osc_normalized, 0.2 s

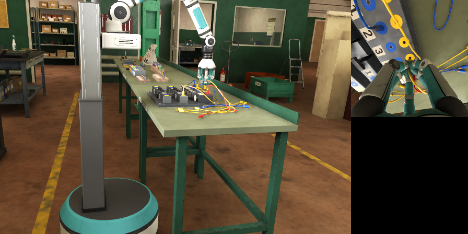R 589 8 981, 0 0 -100, 29 -96 0, 3, tips 0 -11 147, 10 -4 145, 6 7 146, -6 7 146, -9 -3 145. Base. Camera -78 -1717 1259, 26 93 -26, 97 -26 4

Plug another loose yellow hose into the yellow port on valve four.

[-0.002, -0.012, -0.025, 0.000, 0.000, 0.000, 1.00, 0.000, 0.000, 0.000, 0.000, 0.000, 0.000, 0.000, 0.000, 0.000, 0.000, 0.000, 0.000, 0.000, 0.000, 0.000, 0.000, 0.000, 0.000]
